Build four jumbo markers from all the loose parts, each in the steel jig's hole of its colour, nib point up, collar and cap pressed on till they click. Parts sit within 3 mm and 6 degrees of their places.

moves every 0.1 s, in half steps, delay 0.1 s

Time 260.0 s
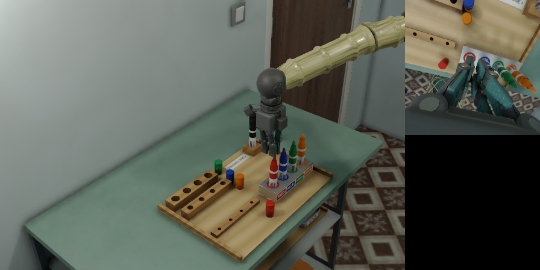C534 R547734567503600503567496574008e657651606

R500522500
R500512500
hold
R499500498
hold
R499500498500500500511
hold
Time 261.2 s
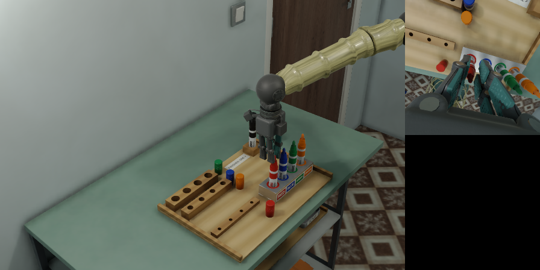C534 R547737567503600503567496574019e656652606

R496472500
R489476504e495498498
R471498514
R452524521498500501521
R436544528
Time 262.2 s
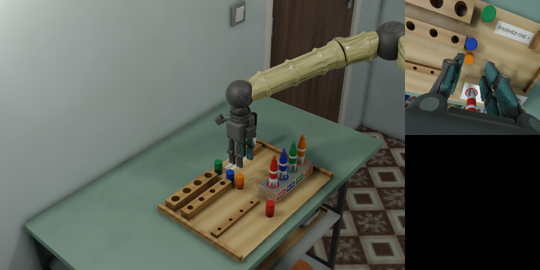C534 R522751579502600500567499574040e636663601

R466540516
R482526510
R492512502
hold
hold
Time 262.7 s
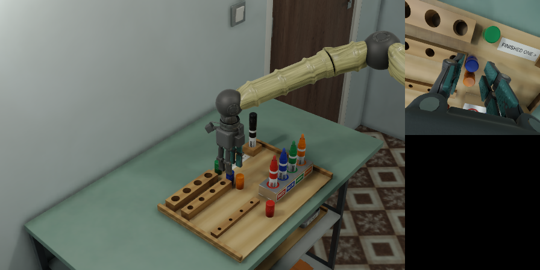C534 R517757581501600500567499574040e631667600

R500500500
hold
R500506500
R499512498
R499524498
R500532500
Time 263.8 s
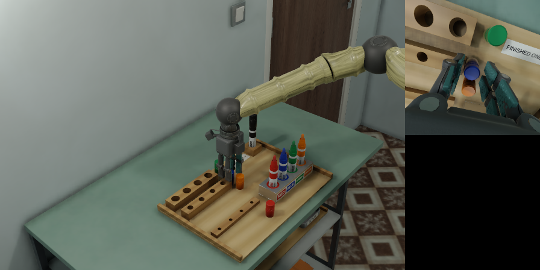C534 R517764581500600500567500574040e630671600

hold
hold
hold
R500496500
R502486499
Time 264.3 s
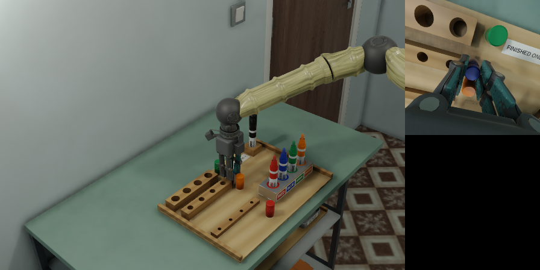C534 R517764581500600500567500574025e630671600

R502472499
R504448498
R508426498
R519410497
R528402494e539458508
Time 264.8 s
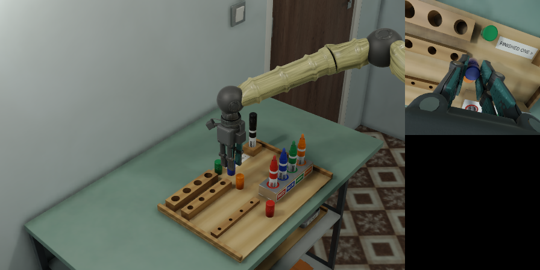C534 R518752581500600500567500574025e633665600

R545404491
R560412488
R575424487
R587436484
R594450485
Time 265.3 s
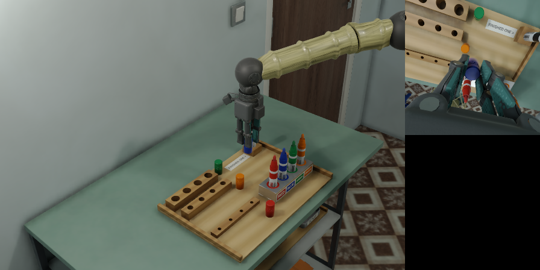C534 R533729578500600501567500574025e648653603

R598462483
R593474483
R581484485
R555498488
R528510494
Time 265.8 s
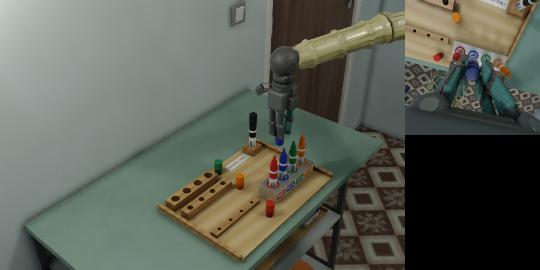C534 R557720575500600501567500574025e673648608

R511512496
hold
hold
hold
R500504500
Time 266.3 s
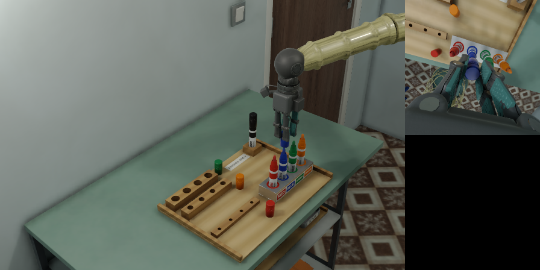C534 R559722574500600500567499574025e674649608

R498508501
R500520500
R499532498
R499542498
R499544498
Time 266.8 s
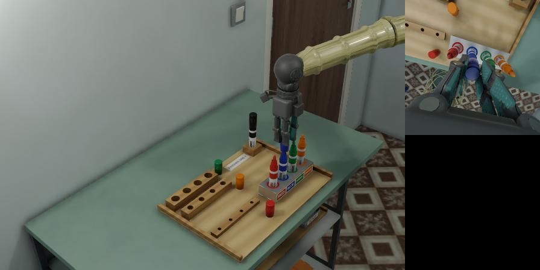C534 R559727574501600500567499574025e673650608

R500542500
R500536500e497526506
R499528498e498520505
R502528499
R500528500
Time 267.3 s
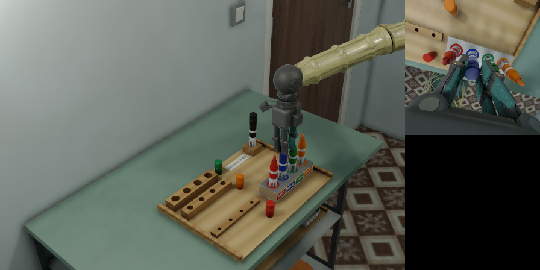C534 R559735574500600500567500574025e672655610

hold
R501528502
hold
R501526502
R501514502
R501502502
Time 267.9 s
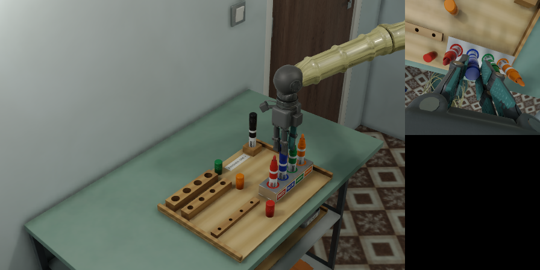C534 R559735574500600500567500574024e672655609

R501500502
R502500499500500500513
hold
hold
hold
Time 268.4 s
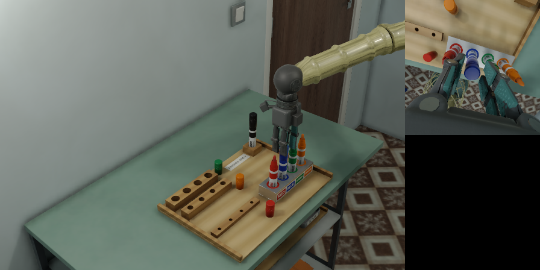C534 R559735574500600500567500574038e672655609

R500496500
R500488500
R499478498
R493466499500498500500
R484460500500494500500
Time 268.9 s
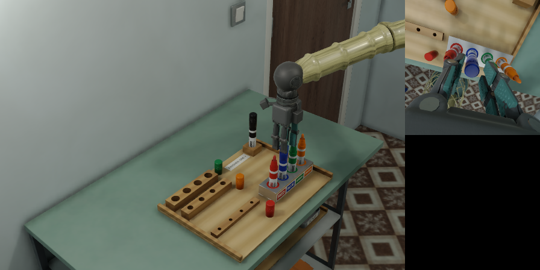C534 R559731574500600500567500574038e673653609

R462470500500486500500
R436492500500480500503
R417516502500476500500
R408532502500472500500
R412546502500470500500
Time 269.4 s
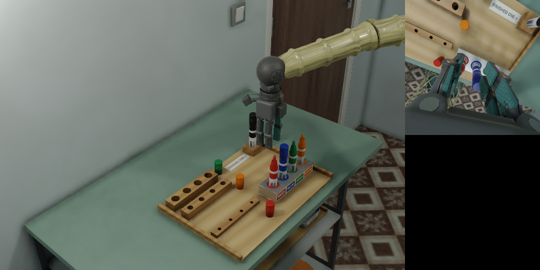C534 R541730575501600499551500586041e656653606

R420558503501470502500
R433574502501472502500
R449584503501472502500
R469582501501474502500e466548496
R485572501501478502500e479546500
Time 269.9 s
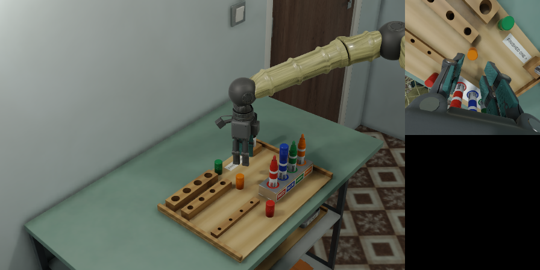C534 R525749575501600499527500596041e639663603

R496552500501486502500
R498532501501494502500
R499514498
hold
hold
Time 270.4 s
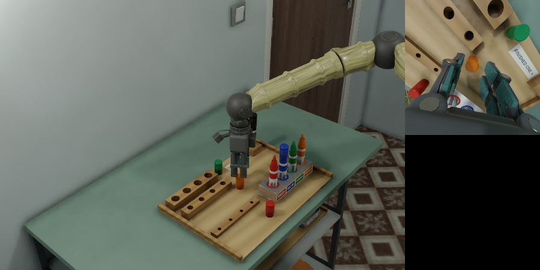C534 R524757575501600500520500598041e638668603

hold
R500508500
R500518500
R501530497
R499538498
R500534500
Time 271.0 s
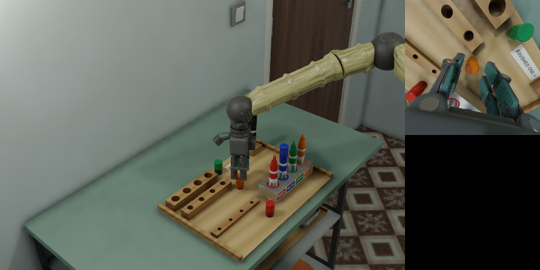C534 R525762575501600500521500598041e637671603

R500522500
R501510497
hold
hold
R500500500500500500474
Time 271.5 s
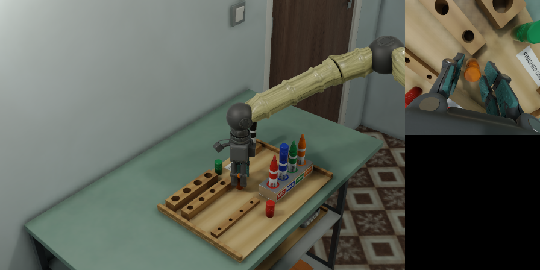C534 R525766575500600500521500598041e636672603

hold
hold
hold
R499498498
R499488498
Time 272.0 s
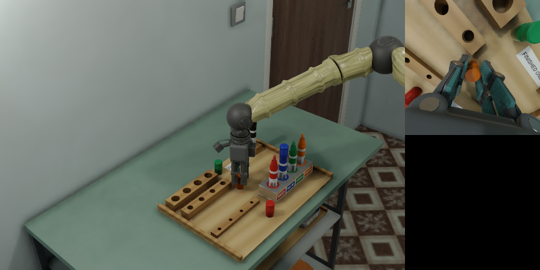C534 R525766575500600500521500598024e637672603

R500474500
R504450500
R510428501
R520410507
R532404512
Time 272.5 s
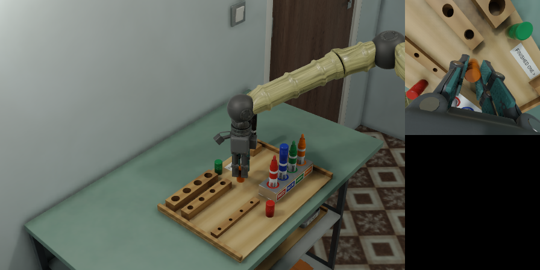C534 R526754576500600500521500598024e641665603

R549408514
R562418521
R575432525
R584442529e587486518
R591454530e596494518
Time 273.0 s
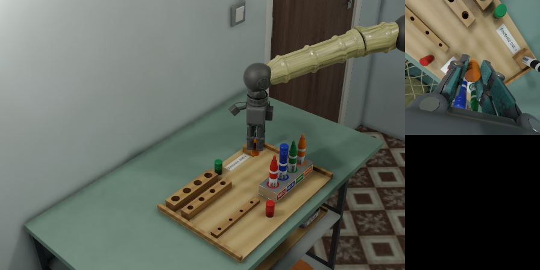C534 R539733581500600500521500598024e656656607

R594462531
R597470531
R597474531
R590484531
R578492526
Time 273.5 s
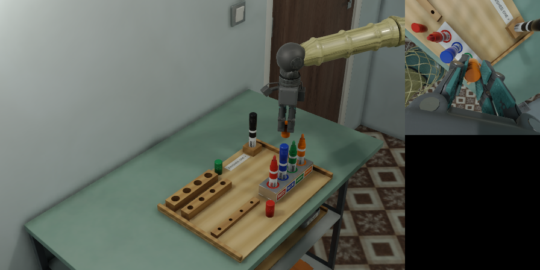C534 R567723590500600500521500598024e688655610

R553504517
R527510508
R509508504
hold
R499500498
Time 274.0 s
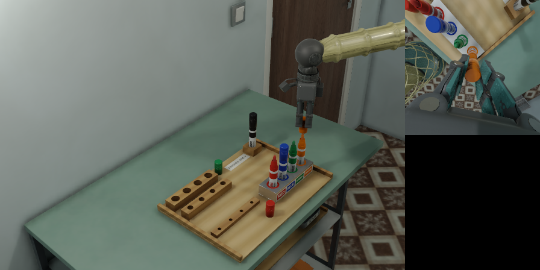C534 R577724594500600500521500598024e696656611

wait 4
R499500498
hold
hold
hold
R499502498
R499506498
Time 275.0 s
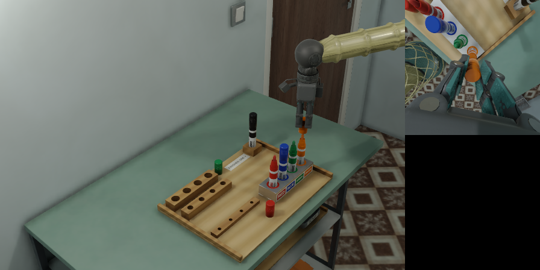C534 R576724594500600500521500598024e695656611

R499518498
R499530498
R500542500
R500548500
R499544498
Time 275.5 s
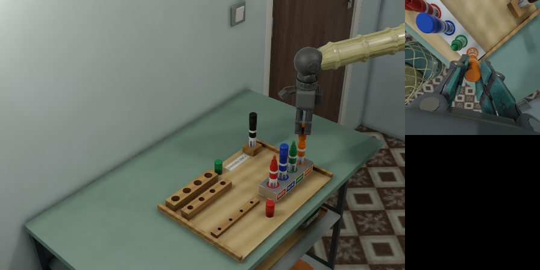C534 R576732594501600500521500598024e695658611

R501534497
R501528497
R502530499e499518503
R501530502
R499530503
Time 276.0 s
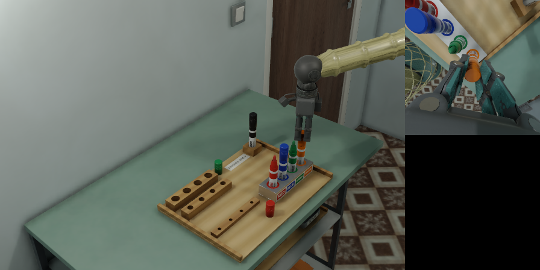C534 R576736593500600501521499598024e694661612

hold
hold
R501514502
R501502502
R501500502
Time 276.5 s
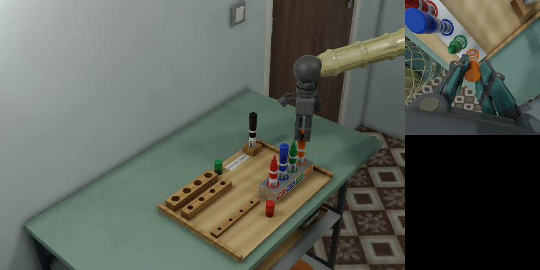C534 R576736593501600500521500598024e694661612

R500500500500500500513
hold
hold
hold
R499496498
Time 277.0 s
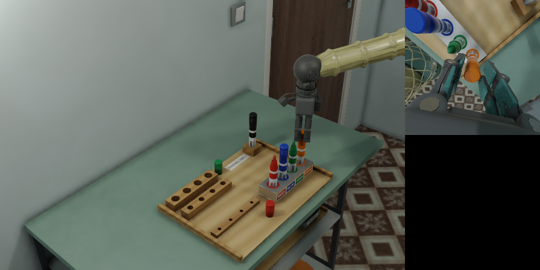C534 R576736594501600500521500598037e694661612

R499488498
R499476498
R497462499
R488454500500502500500
R463466500500506500500
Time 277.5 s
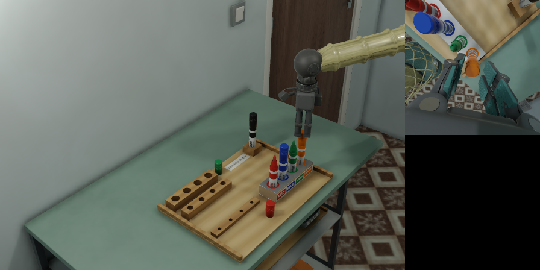C534 R576729594500600500521500598037e694658611

R438486500500512500503
R415512503500516500500
R404528504500520500500e403506498
R402536504500522500500e401510495
R402542501503522501500e401512490
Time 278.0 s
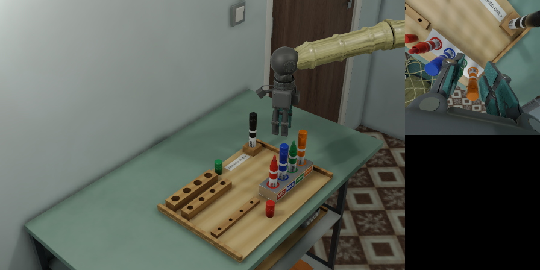C534 R554732594501600499536500593040e672657610

R405544502503522501500e405520488
R403546503501522502500e403524485
R404548504501522502500
R406550503501520502500
R406550503501520502500
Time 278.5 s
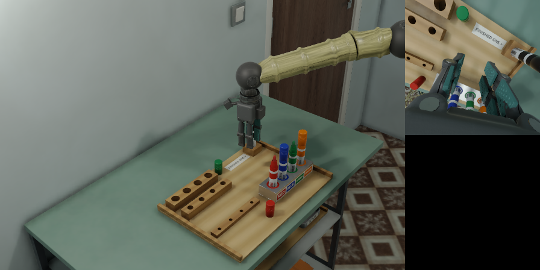C534 R531743595501600499552500585040e651661606

R408548502503522501500
R417546502503520501500
R432542501501516502500
R454532503502510504500
R474522503
